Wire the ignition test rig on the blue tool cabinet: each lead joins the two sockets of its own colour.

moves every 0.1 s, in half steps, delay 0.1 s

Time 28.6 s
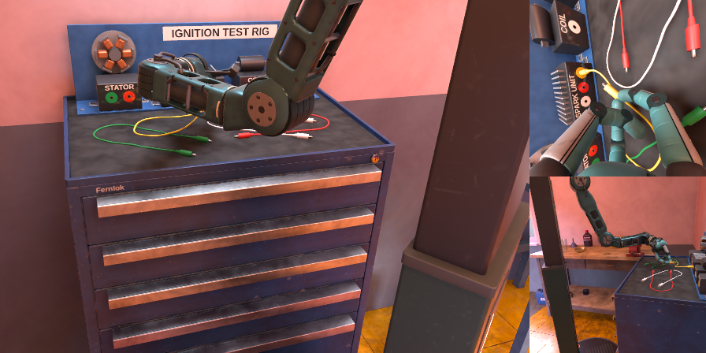C528 R476598535514564576468575442015t500529605i508505649m492505650e517568440

R583488559535460496500
R579498551518462496500
R576504542503468492500
R573504539492472491500
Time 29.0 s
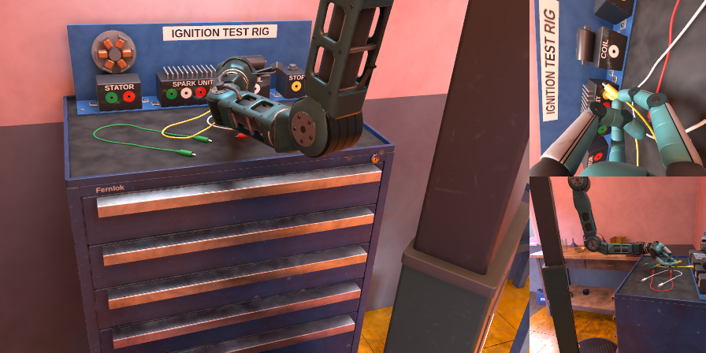C528 R493595547493547588486587452016t500529604i508505649m492505650e530570433

R571504538483476490500
R570506537480478487500
R564502538480478487500
R557502537477478488500
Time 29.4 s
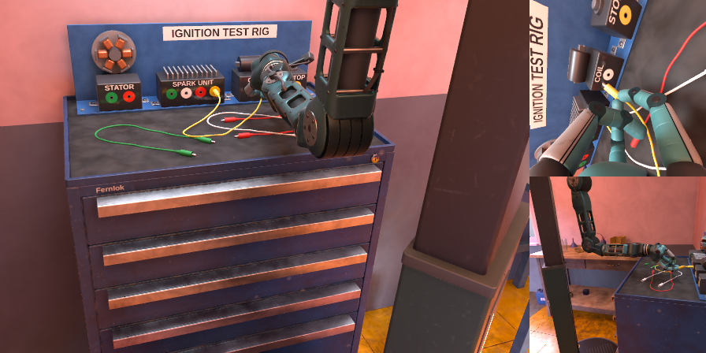C528 R508597555482559578503580440015t500529605i508505649m492505650e532570436

R554504535475478487500
R556508539471478486500
R556508542467480483500
R555510543460488480500
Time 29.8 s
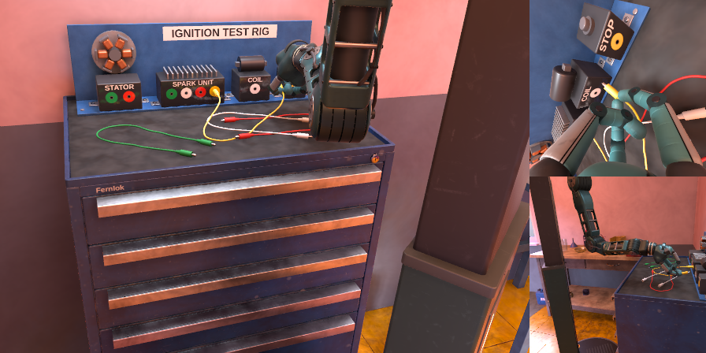C528 R520598563477575562521566428015t500529604i508505649m492505650e535567451

R551512542455494479500
R539508534460500483500
R526504522471502486500
R511500508486502492500
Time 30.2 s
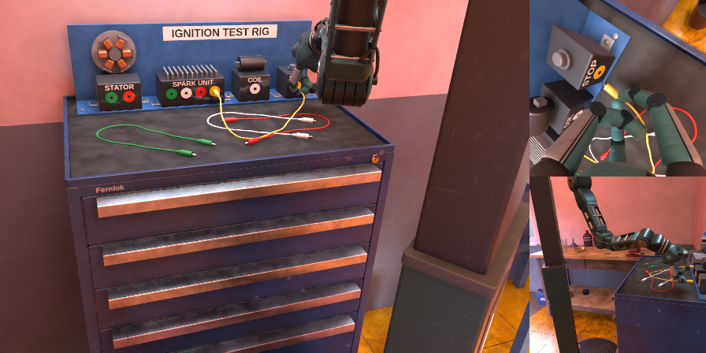C528 R531601571486592536531538413015t500529604i508505649m492505650e538558470

hold
hold
hold
hold
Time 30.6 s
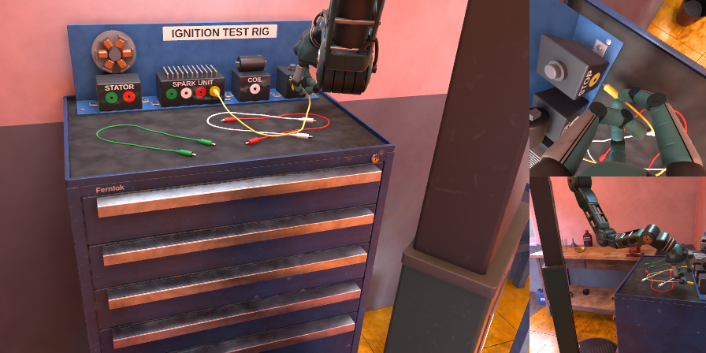C528 R532601571489594533531534411015t500529605i508505649m492505650e538558471

hold
Ri485491489m515491489
hold
hold
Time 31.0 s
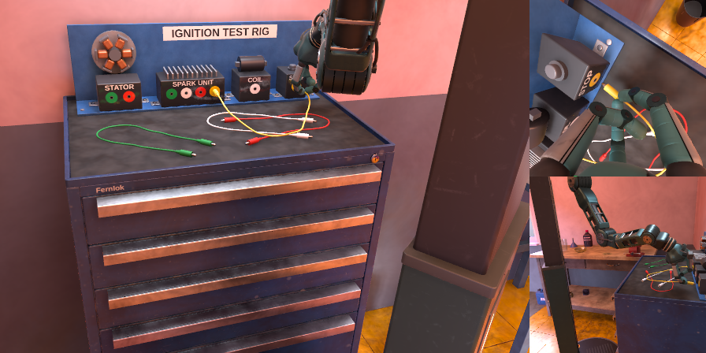C528 R532601571489594533531535411015t500529604i508504649m492504649e538558471

Rt500501501i486492490m514492490
Rt500501502
hold
hold
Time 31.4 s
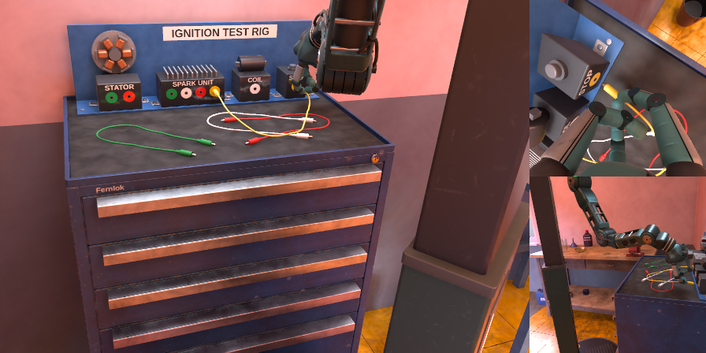C528 R532601571489594533531535411015t500530606i507504648m492504649e538558471

hold
hold
R499502502504500501500
R498502503512500504500
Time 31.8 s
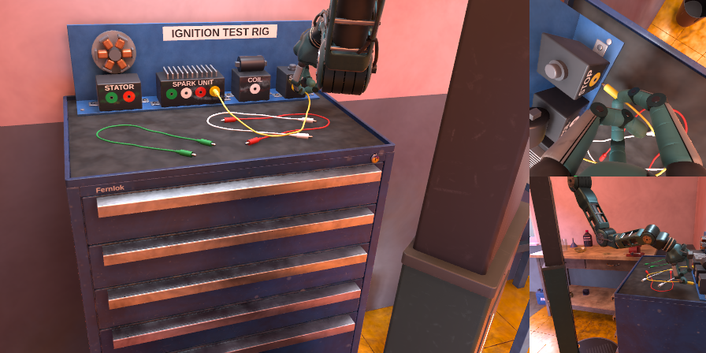C528 R532601571488593534531536412015t500530606i507504648m492504649e538558471

R498502503514500505500
R499502504514500505500
R498502506
R497502508
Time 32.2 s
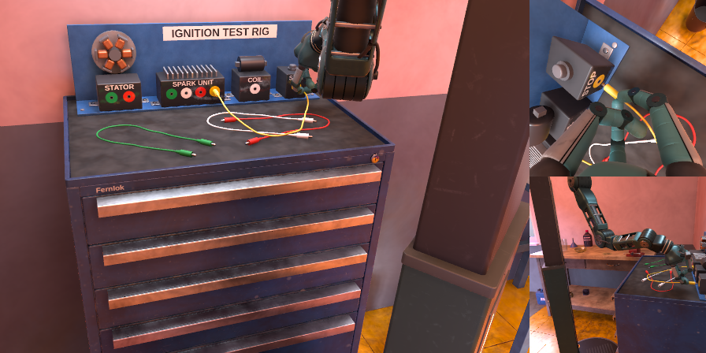C528 R531601572485590542529544415015t500530606i507504648m492504649e538560468

R494498511
R494500511
R496500512
R495498514
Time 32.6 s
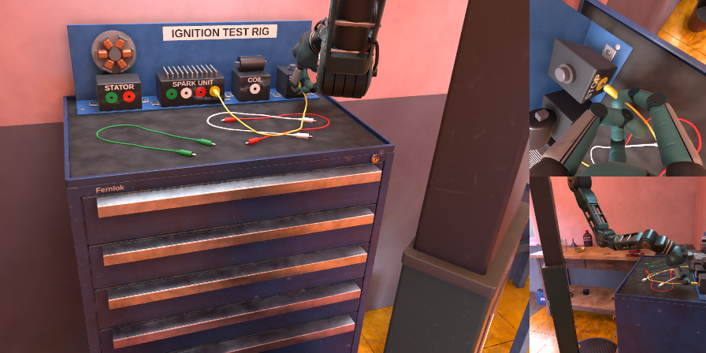C528 R531602574485590541530544415015t500530606i508504648m493504649e538559470

R495496516
R494498518
R492498521503500500500
R491496526
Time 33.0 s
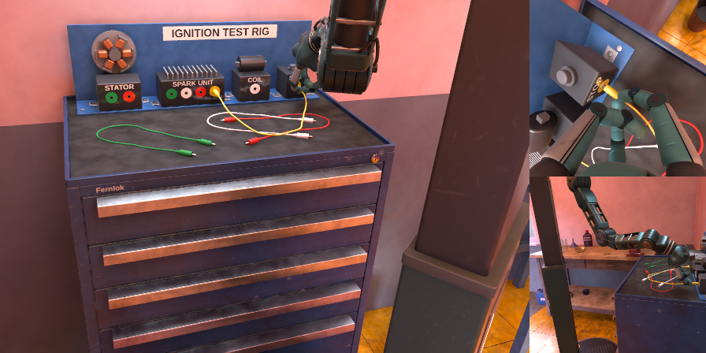C528 R530602575486590541530544415015t500530606i508505648m492504649e538558472

R491496528
R490498527
hold
hold
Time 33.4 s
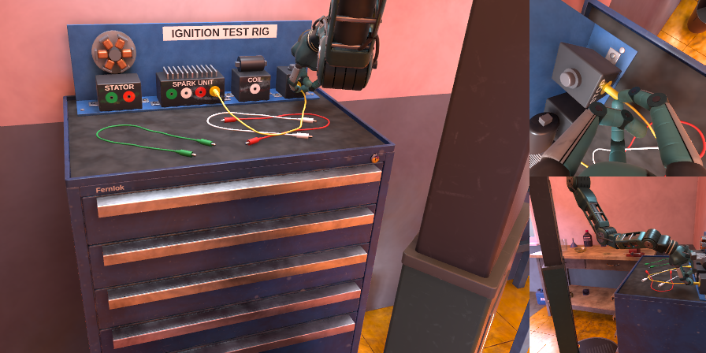C528 R530601576486590541530544415015t500530607i508505648m492505648e538556473

R495498521t500499498
R495498516
R497500510t500499498
R498500506
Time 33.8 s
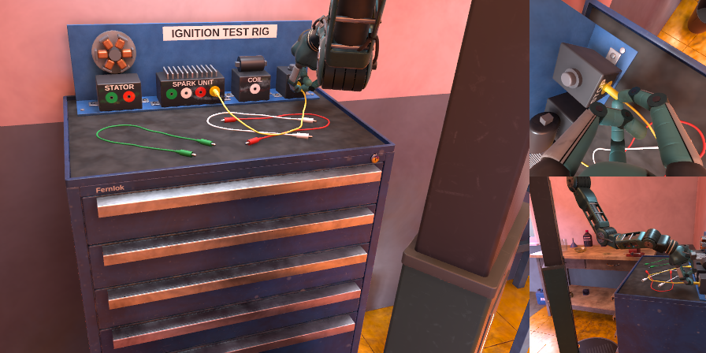C528 R530601576486590542530544415015t500529604i508505648m492505648e538557472

R498500506
hold
hold
hold
Rt500501502i503502499m497502499
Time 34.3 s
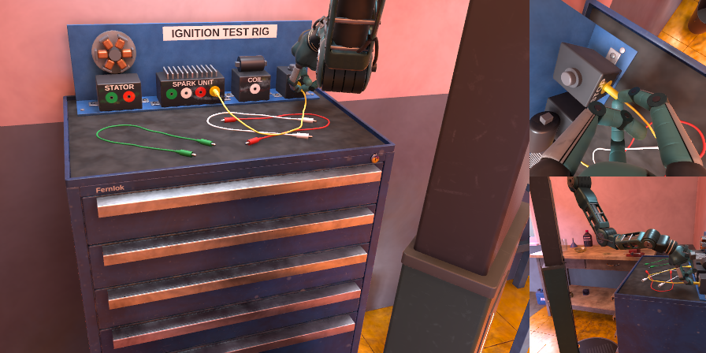C528 R530601576486590542530544415015t500529604i508505648m492505648e538557472

R498500506i508504499m492504499
Rt500500499
Ri508505499m492505499
Ri506503503m494503503
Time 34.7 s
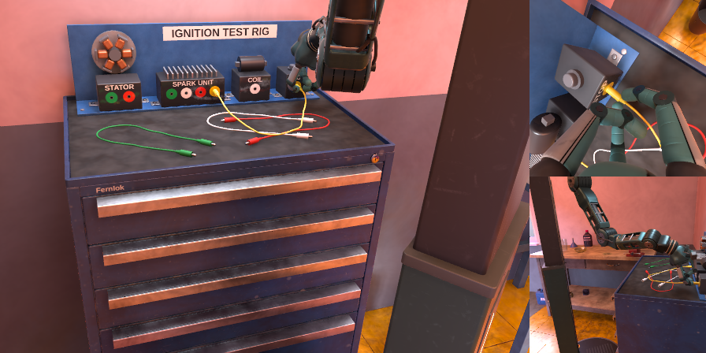C528 R530601577486590542530545416026t500529604i515509647m485509647e538557472

Ri501501504m499501504
Rt500500501i497498503m503498503
Ri497498502m503498502
Rt500500502i498499502m502499502
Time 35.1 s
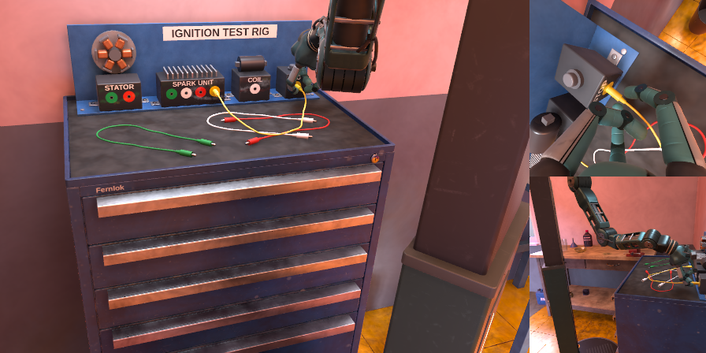C528 R530601577486589542530545416027t500529604i516509651m484509651e538557472

hold
Rt500501502m500500501
hold
R500496497
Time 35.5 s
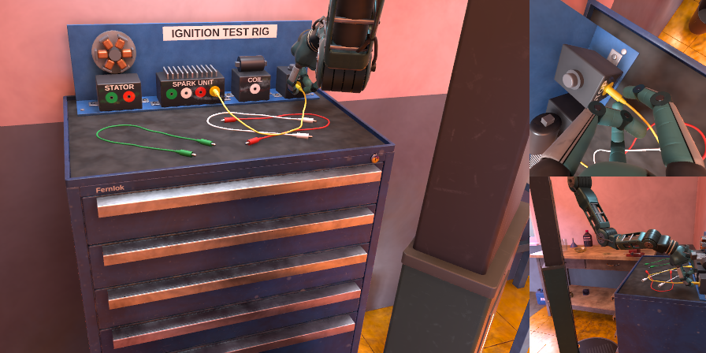C528 R530601577486590542530545416027t500530607i515509652m485509653e538557472

R502482494
R504468488502500501500
R504466485515506506500
R503474482530512510500
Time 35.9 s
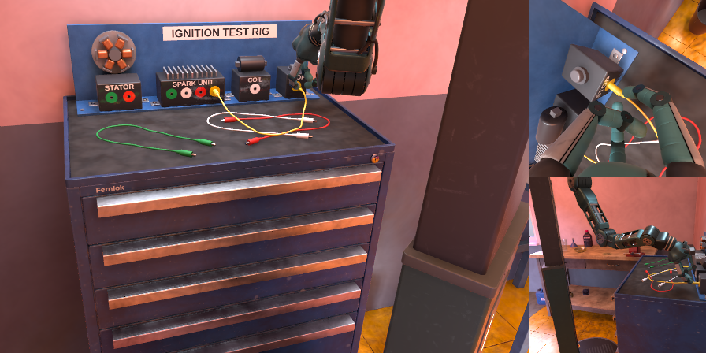C528 R530596575485587547527549417027t500530607i515509652m485509653e538560468

R501486481542524514500
R500496483548534516500
R499502482547542517500
R499504482543546517500
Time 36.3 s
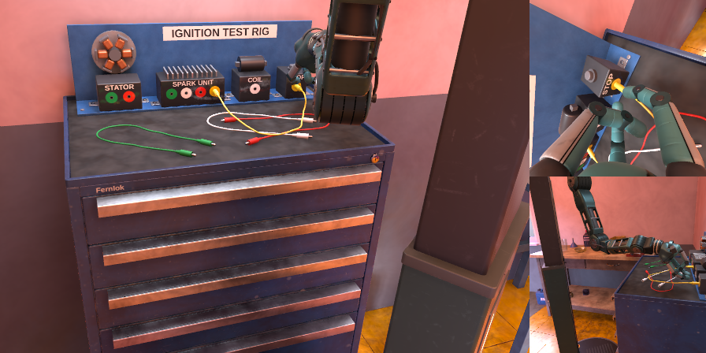C528 R531593572491565575503576435027t500530607i515509652m485509653e535567451

R494506481536544515500
R491504478532542514500
R492502477528546513500
R493500475520552513500
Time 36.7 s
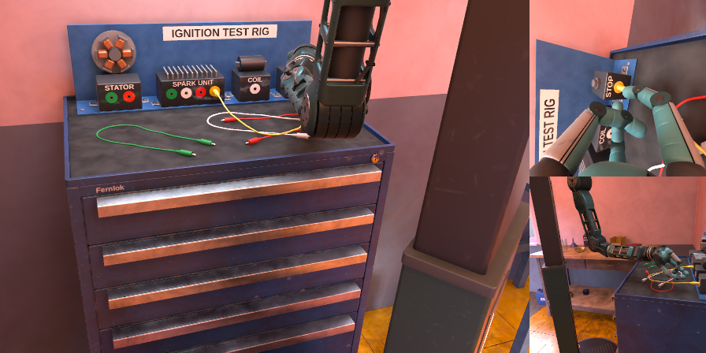C528 R530593568512545589476588459027t500530607i515509652m485509653e530568446

R497502473506560515500
R497506470493566517500
R494510468479566522500
R491510466468564526500
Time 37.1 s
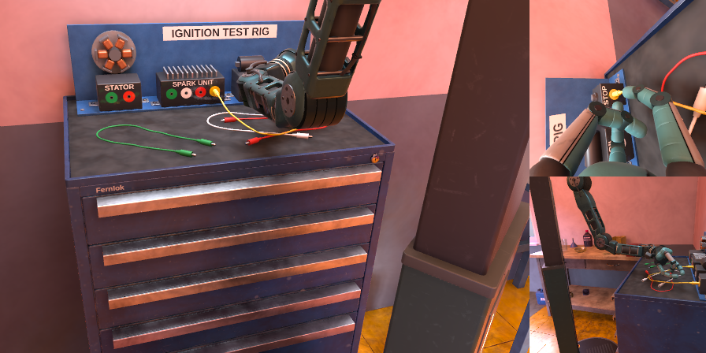C528 R530595560545551574449582474027t500530607i515509652m485509653e521565455

R490510463462560531500
R489510462459558535500
R490512463457554535500
R495514464458550533500
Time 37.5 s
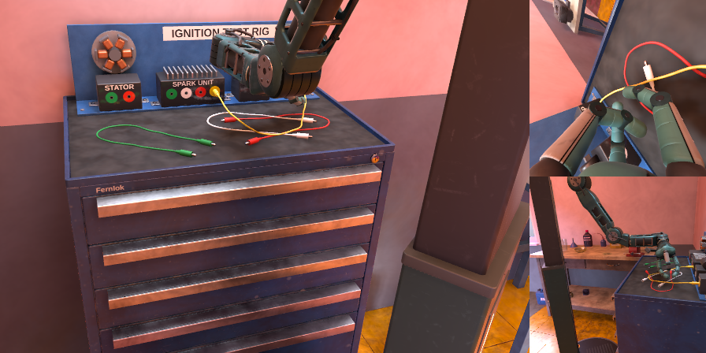C528 R527599550552579532422559481027t500530607i515509652m485509653e513556470

R497512470466540529500
R499510477473530523500
R501504488486516512500
hold
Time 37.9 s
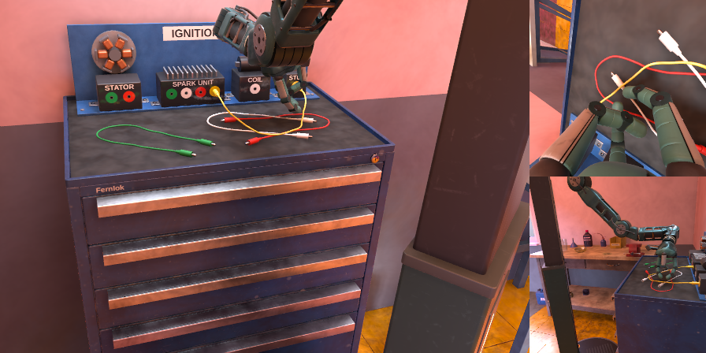C528 R527602544542591505410542490027t500530607i515509652m485509653e512548479

hold
R500500500500500500500
R500500500
hold
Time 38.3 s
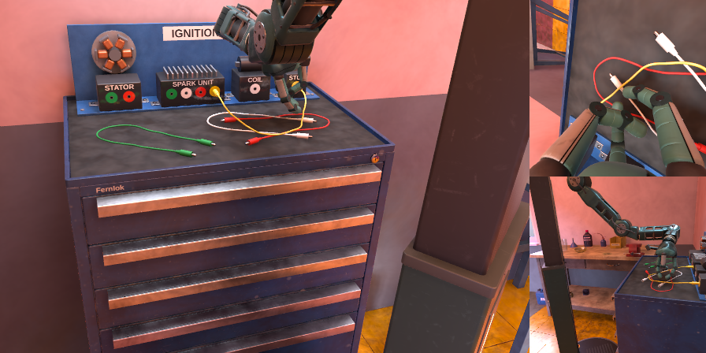C528 R527602544542591505410542491027t500530607i515509652m485509653e512548480

hold
R502508501
R500518503
R499522504
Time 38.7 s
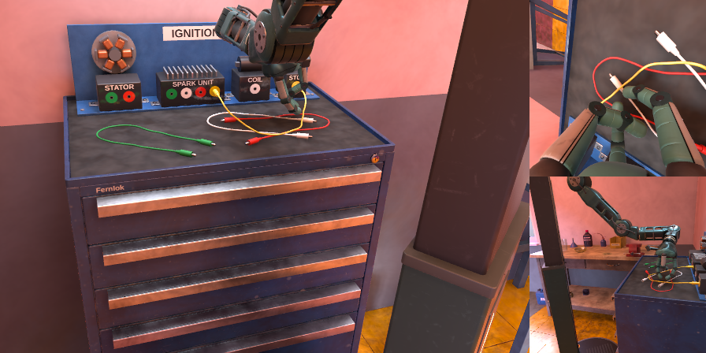C528 R527604545542591504410542491027t500530607i515509652m485509653e512548480

R499524504
R500522503
R500518500
R500510500
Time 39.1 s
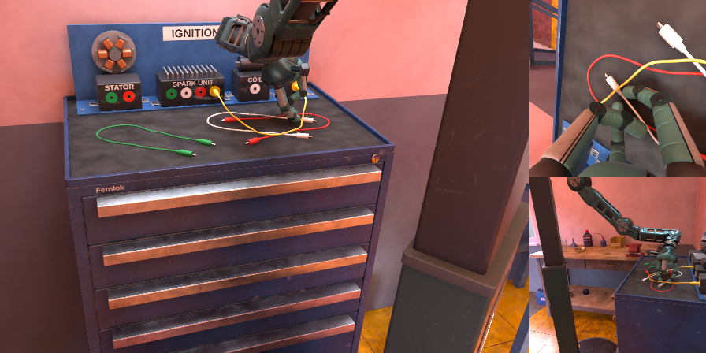C528 R527608545542591504410542491027t500530607i515509652m485509653e511546482

R500506500
R510504497
R518504496i501501501
R517504497i502501501m499501501
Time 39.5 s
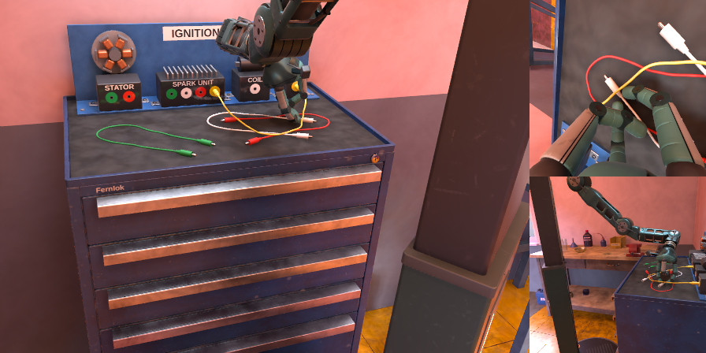C528 R528608545542591505410542491026t500530607i514508652m485509652e512547481

Ri503502501m498501501
Ri504502502
Ri505503502m496502502
Ri491495499m509495499
Ri484491491m516491491
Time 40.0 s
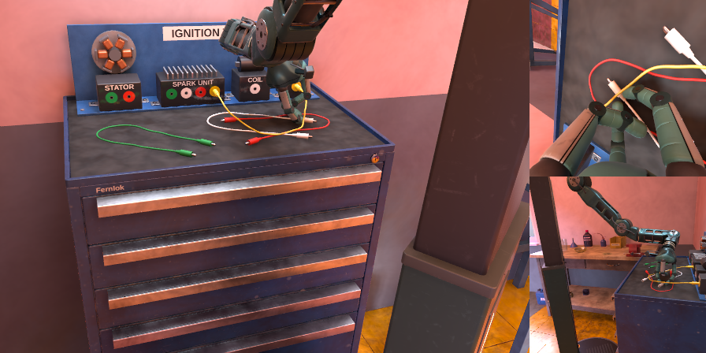C528 R529608545542591505410542491026t500530607i515509652m485509652e512547481

hold
hold
Ri493496495m508496495
hold
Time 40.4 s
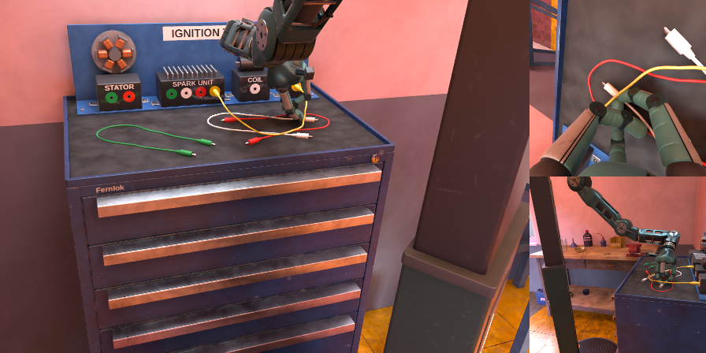C528 R530609545542591505410542491015t500530607i507504649m492504649e513548481

Rt500499498m507496496
Rt500499497i494496496
hold
hold
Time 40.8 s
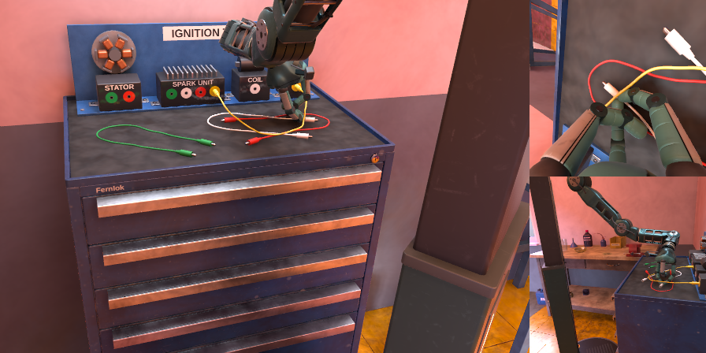C528 R530609545542591505410542491015t500529604i508504649m492504649e513548481

hold
R480498497
R458494496501498498500
R453486503508492493500
R461482509515484486500
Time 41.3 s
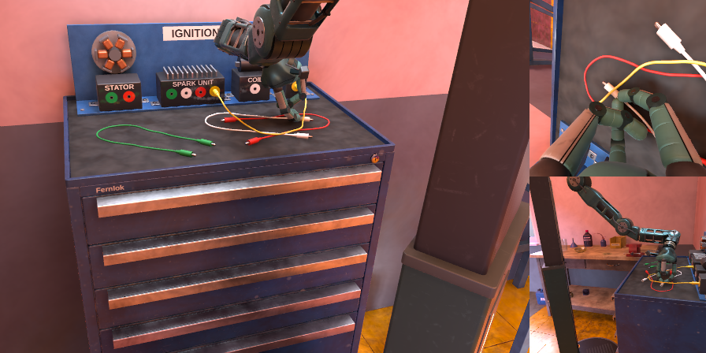C528 R524608545543590506410543490015t500529604i508504649m492504649e509546481

R478474516524476481500
R490470520532468477500
R496470522535464476500
R499472522535460476500
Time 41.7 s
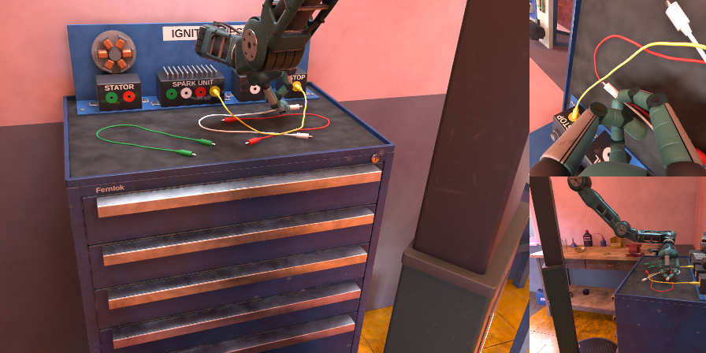C528 R520602549552579533421559483015t500529604i508504649m492504649e508554470

R500476520535458476500
R504482518535458476500
R504486518533456479500
R503488517530452483500
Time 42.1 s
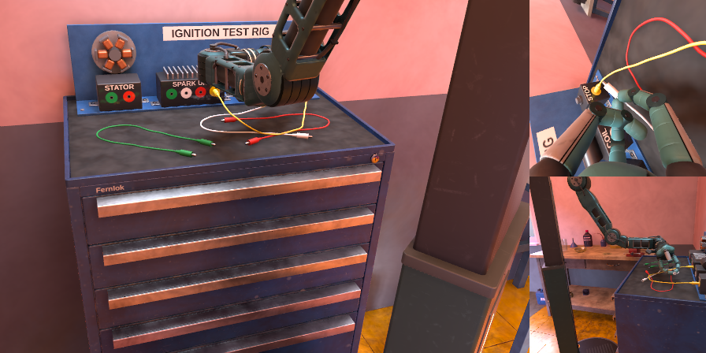C528 R520596555548557566439576478015t500529604i508504649m492504649e516563456

R500490513527448487500
R497494508520446490500
R493496502512446494500
R492498501504448495500
